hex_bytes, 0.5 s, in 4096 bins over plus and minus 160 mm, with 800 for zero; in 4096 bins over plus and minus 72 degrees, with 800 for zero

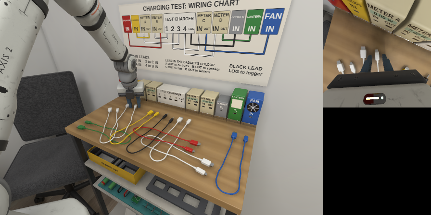R -146 381 698, 1 97 26, 100 0 -3, 30. Base. Camera 398, -2 50 87, 100 5 0

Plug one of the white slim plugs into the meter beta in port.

7F27FC835800800800B97800800800
